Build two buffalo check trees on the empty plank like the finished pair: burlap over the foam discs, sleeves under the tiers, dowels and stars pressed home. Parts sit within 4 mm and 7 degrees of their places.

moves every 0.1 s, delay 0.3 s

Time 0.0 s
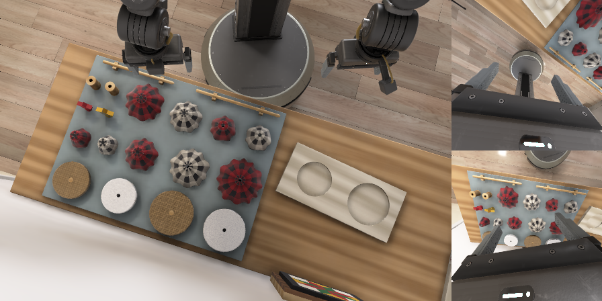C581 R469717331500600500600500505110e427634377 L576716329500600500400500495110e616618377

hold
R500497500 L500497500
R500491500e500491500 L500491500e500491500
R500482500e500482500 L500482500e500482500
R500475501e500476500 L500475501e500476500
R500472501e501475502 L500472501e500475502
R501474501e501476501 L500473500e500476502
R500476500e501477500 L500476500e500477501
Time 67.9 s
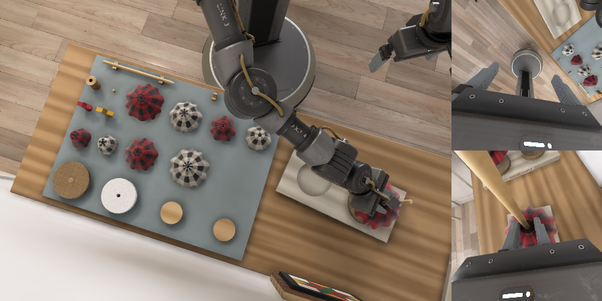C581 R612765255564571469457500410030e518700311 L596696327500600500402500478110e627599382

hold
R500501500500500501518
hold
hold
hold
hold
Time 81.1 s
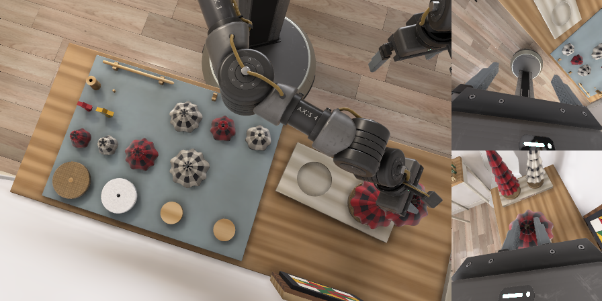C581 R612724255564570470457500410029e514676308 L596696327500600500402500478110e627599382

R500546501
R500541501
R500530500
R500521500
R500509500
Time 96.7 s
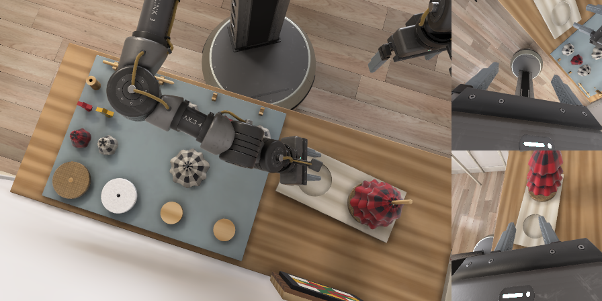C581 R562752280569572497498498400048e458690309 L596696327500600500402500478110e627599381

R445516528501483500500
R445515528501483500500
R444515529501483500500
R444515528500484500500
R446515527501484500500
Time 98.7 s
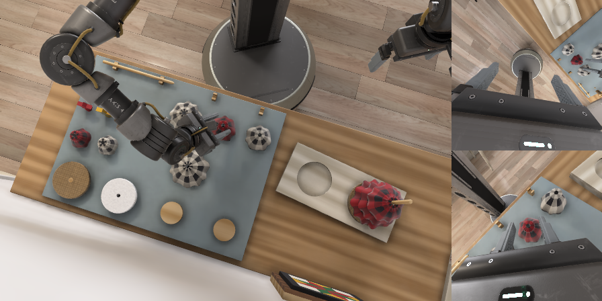C581 R504774312558571540557500418048e427690326 L596696327500600500402500478110e627599382

hold
R500500500
hold
hold
hold
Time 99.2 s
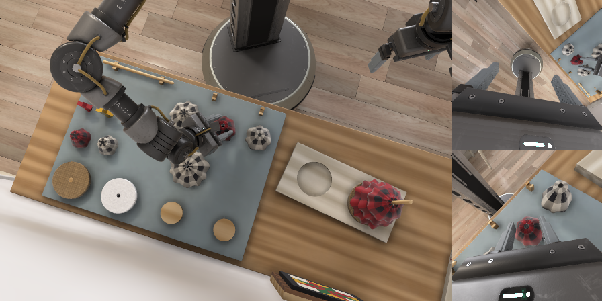C581 R505781313558571540557500418048e429695325 L596696327500600500402500478110e627599382

R500500500500500501476
hold
R500500500500500500500
hold
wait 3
R500500500500500500490
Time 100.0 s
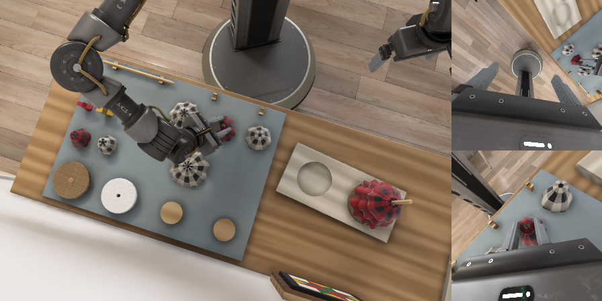C581 R505781313558571540557500418030e429694325 L596696327500600500402500478110e627599382

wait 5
R501486500
R504472499500501500500
R514462493500505500500
R526461487500509500500
R537462481500512500500
R542465477500514500500
R545467476500515500500
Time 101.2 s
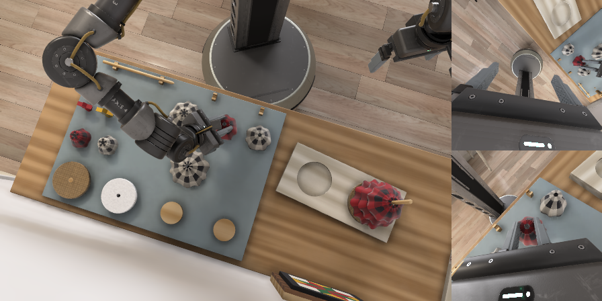C581 R507773312559571539555500416029e427691326 L596696327500600500402500478110e627599382

R544467476500516500500
R544466476500516499500
R544466476500516499500
R544467476500516500500e524488484
R544467476500516500500e527485484 Le501500500
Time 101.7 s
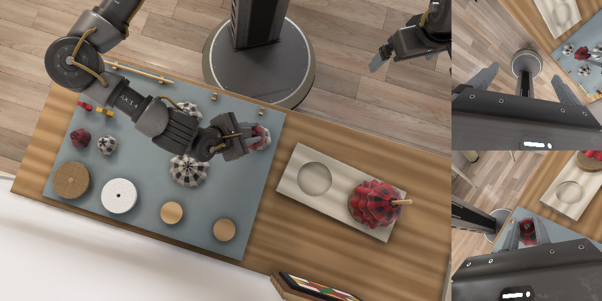C581 R528755301566571524533500406029e432687322 L596696327500600500402500478110e627599382

R543467476500515500500
R543466476499515500500
R543467476499516500500
R543466475500516500500
R542467476500516500500
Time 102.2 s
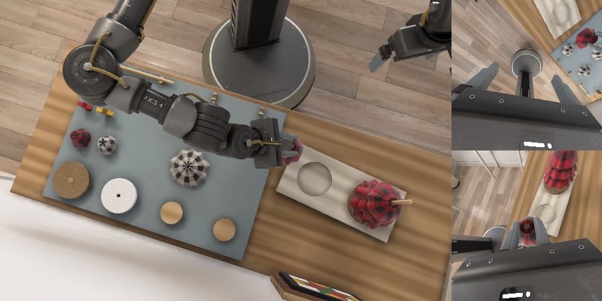C581 R549738289570571505507501400029e444681314 L596696327500600500402500478110e627599382

R543467476500516500500
R543466476499516500500
R542468476499515500500
R544471476499513500500
R546477475500511500500
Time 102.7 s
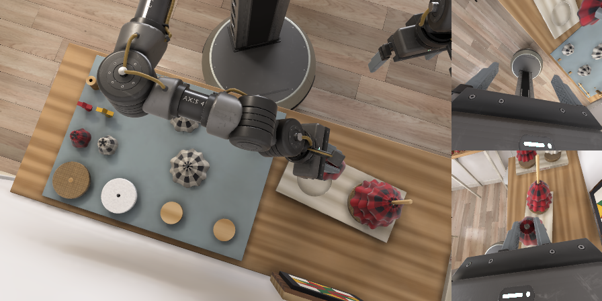C581 R571721277569571486479501402029e464672307 L596696327500600500402500478110e627599382

R549485474500508500500
R550494474499506500500
R549503475
R544510478
R528517485
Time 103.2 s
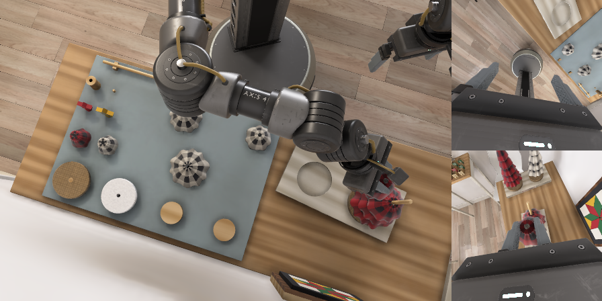C581 R594708264564571472459501409029e492662306 L596696327500600500402500478110e627599382

R513521493
R502516497
hold
R498501500
hold
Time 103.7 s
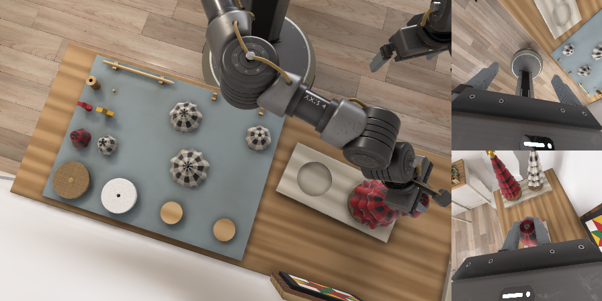C581 R612714255563571470457500410029e514665309 L596696327500600500402500478110e627599382

hold
hold
hold
R499501500
R499502500
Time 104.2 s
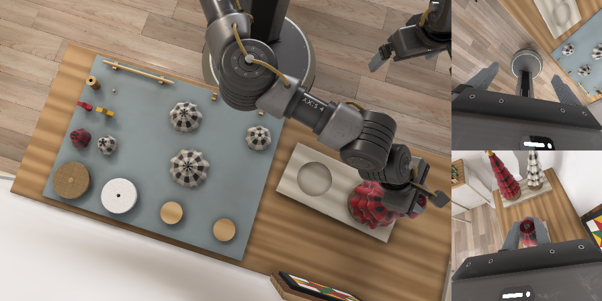C581 R612715255564571470457500410029e514667309 L596696327500600500402500478110e627599382

R499504500
R500505500
R500506500
R500506500
hold
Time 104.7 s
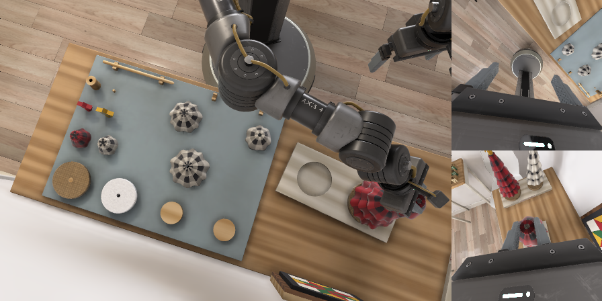C581 R612716255564571470457500410029e514667309 L596696327500600500402500478110e627599382

hold
hold
R500510500
R500522500
R499534500
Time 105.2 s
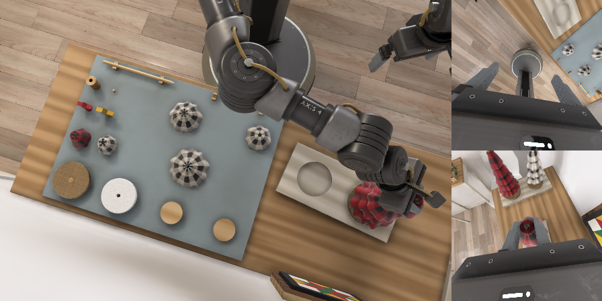C581 R612718255564571470457500410029e514669309 L596696327500600500402500478110e627599382

R499537500
R500534500
R500527500
R500520501
R500514501
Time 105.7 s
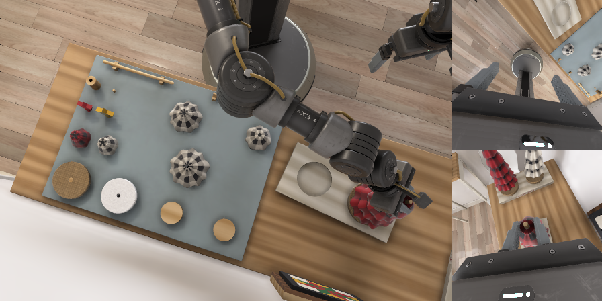C581 R612732255564571470457500410029e514676308 L596696327500600500402500478110e627599382

R500507500
R500503500
hold
hold
R500499500500500500519
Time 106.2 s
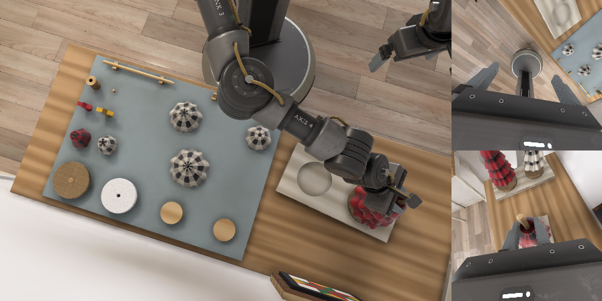C581 R612740255564571470457500410029e514682308 L596696327500600500402500478110e627599382

hold
hold
hold
hold
hold
hold
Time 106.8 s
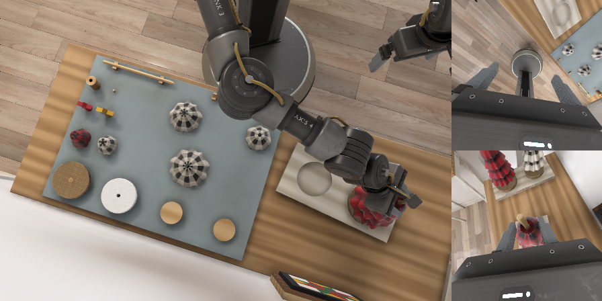C581 R612740255564571470457500410048e514682308 L596696327500600500402500478110e627599382

hold
R489493506
R477486511
R463483514500502500500
R455486516500504500500
R449494515501509500500e446494495
R446504514501512500500e447497498
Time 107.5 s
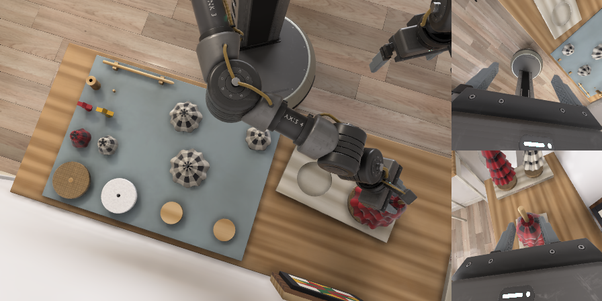C581 R606736258563571469457500410048e508680306 L596696327500600500402500478110e627599382

R443510513501514500500e448503500
R442512512500515500500e451505502
R442512512500516500500
R441512513500516500500
R442511513501515500500
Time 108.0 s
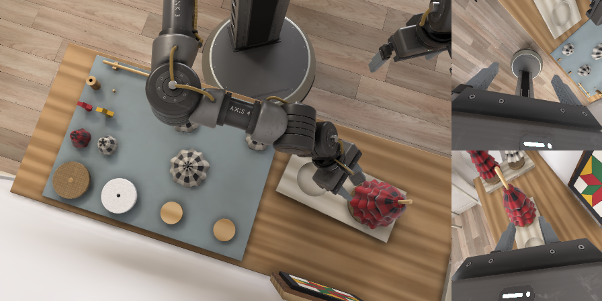C581 R580736265557571458441500419048e481678304 L596696327500600500402500478110e627599382

R442511512501515501500
R441511512500515501500
R442511512500516501500
R440512513500516500500e465499513
R441512513501516500500
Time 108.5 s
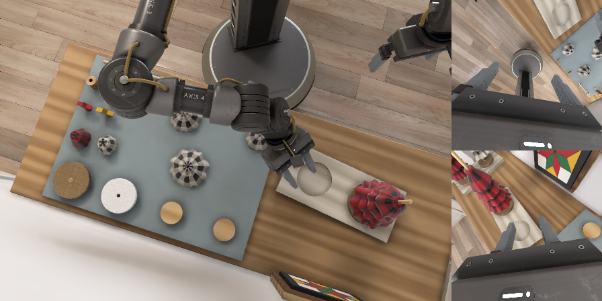C581 R551741271544571445422500438048e459681308 L596696327500600500402500478110e627599382

R441512513501515500500
R442511513500515501500
R441511513500516501500
R441511513500516501500
R441511513500516500500e471499521
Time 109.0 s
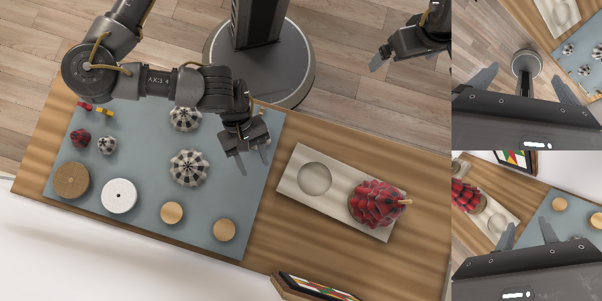C581 R521747278529571435408501461048e442681315 L596696327500600500402500478110e627599382

R440512513500516500500
R441511513500515500500
R440511514501515501500
R440511514500515501500
R441511514500516501500
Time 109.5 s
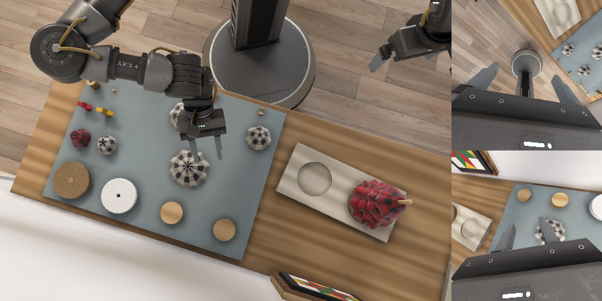C581 R491752284510570430401501487048e426682326 L596696327500600500402500478110e627599382

R441511514500516500500
R442510515500515500500
R441510515500515500500
R441510515500515500500
R441510515500515500500
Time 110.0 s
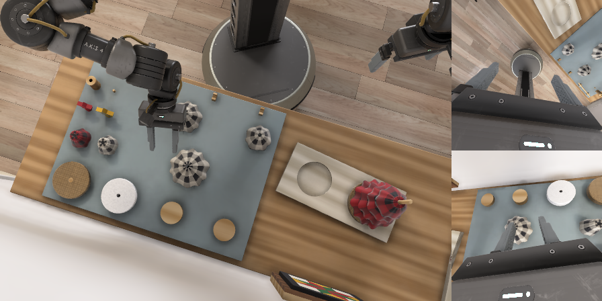C581 R462758291491571430401501513048e410685344 L596696327500600500402500478110e627599382

R442510515500515501500
R442510516500516501500
R443510515500515500500
R444510515500515500500
R446509515499514500500e494496531
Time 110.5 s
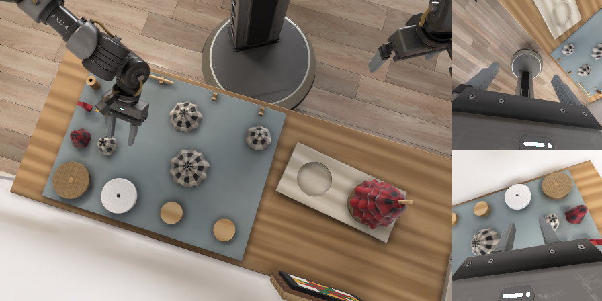C581 R432763299473571435408500539048e397685369 L596696327500600500402500478110e627599382

R449509514499513500500e495498527
R453508513500512500500e497499521
R470505509500508500500
R488502504
hold
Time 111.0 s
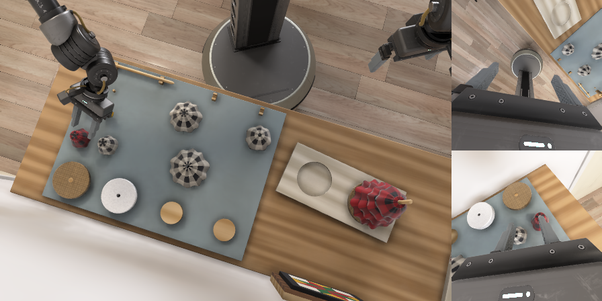C581 R405768306458571443420501560048e393682385 L596696327500600500402500478110e627599382

hold
hold
hold
hold
R496508496
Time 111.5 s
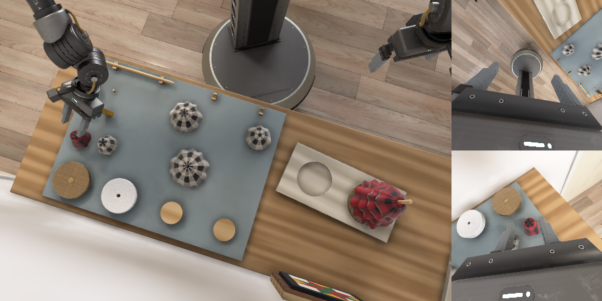C581 R399769308455571445423501564048e393682388 L596696327500600500402500478110e627599382

R493516492
R491522490501501501500
R492523491
R495522494
R498517498
R500509500
